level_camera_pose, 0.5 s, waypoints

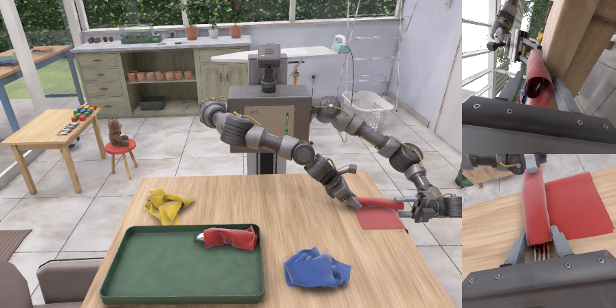R 420 735 961, 70 71 -1, -2 1 -100, 43. L 565 756 949, -100 -3 2, -3 100 5, 57. Base. Camera 756, -2 48 88, 100 4 0
R605684490570571499498501400043 L641689487400497502497600505057 B500500500

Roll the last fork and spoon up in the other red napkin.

R605684490570571499498500400042 L640689487400497503497600503052
